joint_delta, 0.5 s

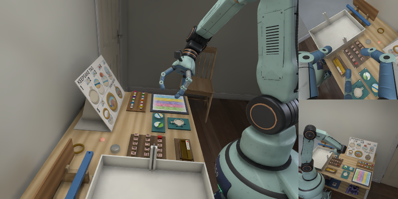R joints 59 7 125 44 75 -16, 275 -168 273, 35 58 -74, 46 -79 -40, 78, tips 0 -54 146, 37 22 144, -37 22 144. Torso joints 296. Base. Camera 359 504 601, 1 -88 -48, -100 -4 6

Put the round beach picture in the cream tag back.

R459606398342301664470t500518499i486491491m514491491 B500500500
